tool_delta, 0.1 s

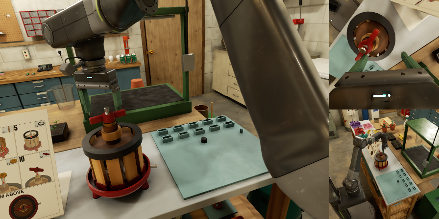R -205 230 546, 0 100 0, -95 0 32, 100. Base. Camera 471, -3 41 91, 100 7 0

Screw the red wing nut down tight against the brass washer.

R528476500500500489501 B500500500
